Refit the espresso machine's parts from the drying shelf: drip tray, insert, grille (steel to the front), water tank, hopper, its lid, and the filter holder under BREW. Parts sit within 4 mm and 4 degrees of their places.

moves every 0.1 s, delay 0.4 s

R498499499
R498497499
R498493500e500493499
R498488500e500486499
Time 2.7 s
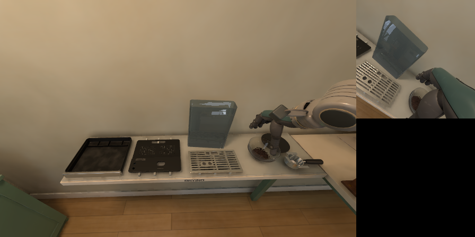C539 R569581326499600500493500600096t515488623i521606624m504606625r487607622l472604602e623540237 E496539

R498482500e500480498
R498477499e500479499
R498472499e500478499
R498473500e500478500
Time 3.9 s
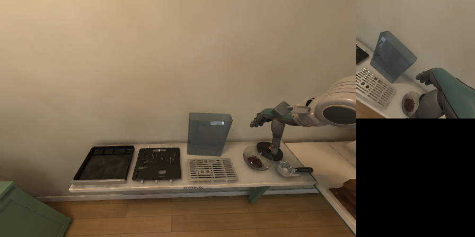C539 R569579326499600500493500600096t515488623i521606624m504606625r487607622l472604602e623542237 E496539

R498477499e500477499
R498477499e500476499
R498477500e500476499
R498477500e500476498
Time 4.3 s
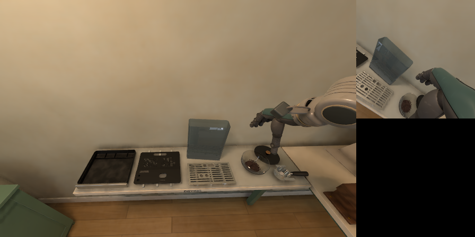C539 R569579326499600500493500600096t515488623i521606624m504606625r487607622l472604602e623542237 E496539

R498479499e500476498
R498485499e500477497
R497491500e500485498
R497496500e499493499
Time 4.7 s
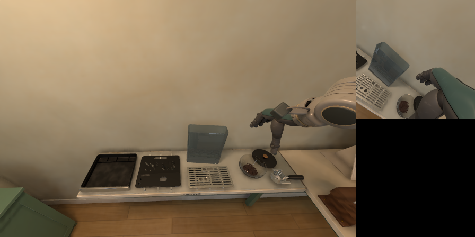C539 R569579326499600500493500600096t515488623i521606624m504606625r487607622l472604602e623542237 E496539

Re500500498
hold
hold
hold
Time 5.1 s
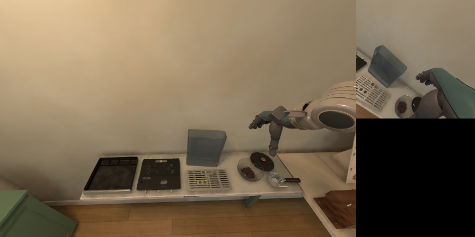C539 R569581327499600500493500600096t515488623i521606624m504606625r487607622l472604602e623541237 E496539

E504500
R498499499 E520502
E546505
E578509
E609512
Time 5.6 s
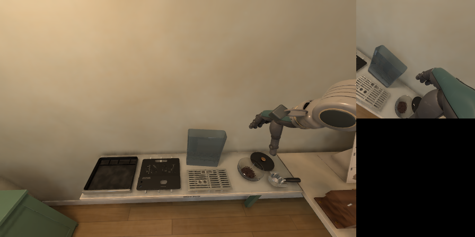C539 R569581326499600500493500600096t515488623i521606624m504606625r487607622l472604602e623541237 E496539

E634514
E651516
E660517
E659517
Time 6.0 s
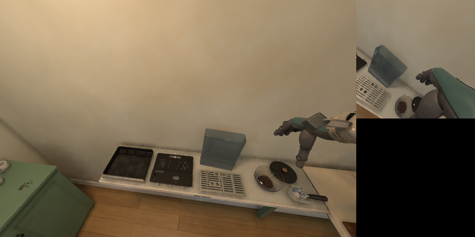C540 R588580310499600500514500599096t515488623i521606624m504606625r487607622l472604602e622540211 E508540

E650516
E631514
E605511
E573508
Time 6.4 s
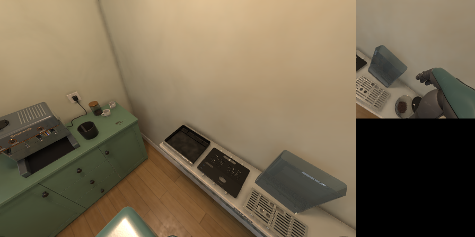C544 R619579242499600501570500571096t515488623i521606624m504606625r487607622l472604602e587539143 E545544

hold
hold
hold
hold
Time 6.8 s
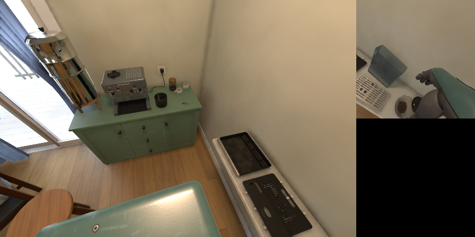C547 R608578179500600501597500524096t515488623i521606624m504606625r487607622l472604602e529537111 E576547

hold
hold
hold
E496500
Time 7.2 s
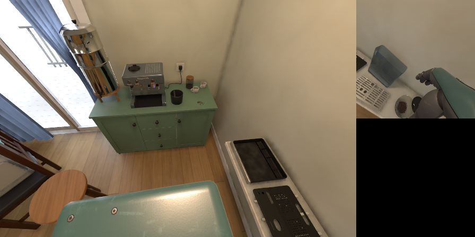C548 R603578169500600501599500514096t515488623i521606624m504606625r487607622l472604602e517537108 E582548

E480500
E452499
E420499
E389498
E364498
E348498
E341498
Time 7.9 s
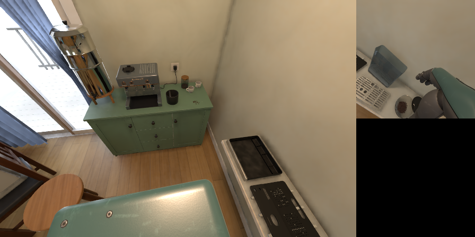C547 R607578176500600501598500522096t515488623i521606624m504606625r487607622l472604602e526537110 E578548

E344498
E357499
E379499
E408499
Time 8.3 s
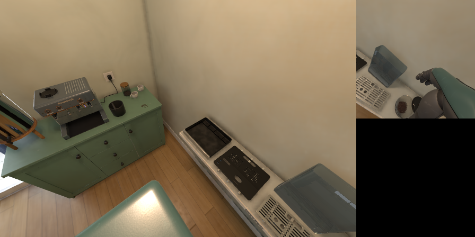C547 R620578237499600501574500568096t515488623i521606624m504606625r487607622l472604602e583537139 E548548

E443499
hold
hold
hold
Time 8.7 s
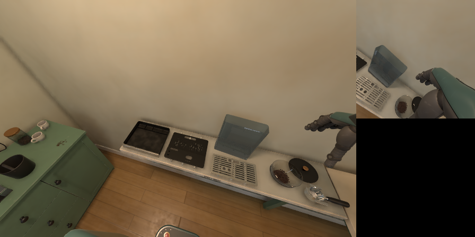C547 R592578306499600500519500598096t515488623i521606624m504606625r487607622l472604602e621537206 E511547

hold
hold
hold
R487518500503499500500t500501501i500499501m500498500r500498500l500499501
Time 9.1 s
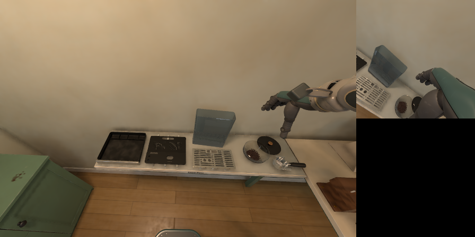C547 R576578323499600500500500600096t515488623i521606624m504606625r487607622l472604602e623537230 E500547

R477537501506499500500t500507501i500493501m500493500r500493500l500495503
R472545501507498500500t500511501i500488501m500488500r500488500l500492504
R471545500506498500500t500514501i500486501m500488500r500488500l501492504
R471545500506498500500t500513500i500488500m500488500r500488500l501492504
R472544500507498500500t500512500i500489500m500488500r500488500l500493503
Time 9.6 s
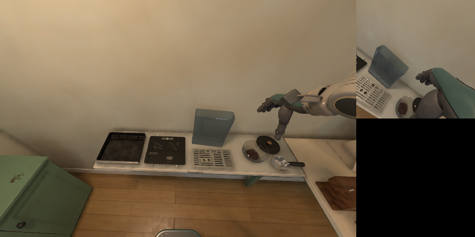C547 R573583323499600503499497600096t515489623i521604625m504605625r487605622l472604603e623538231 E500547

R472544500507498500500t500513500i500490500m500488500r500488500l500491502
R472544500507498500500t500513500i500489500m500488500r500488500l500488501
R472544500507499500500t500501500i500497500m500496500r500495500
R473544500507499500500t501510499i500495499m500498499r500495500l500492500
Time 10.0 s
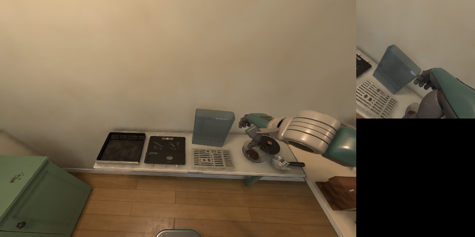C547 R561603324498599512496488599069t515505624i521588626m504590625r488590622l473593608e625551237 E500547

R473545501507498500500t500499500i500497500m500498500r500498500l500499500
R473545501507498499500t500503500i500495500m500495500r500496500l500496500
R473545500507498499500t499501500
R473544500507498500500t500510499i500495500m500498500
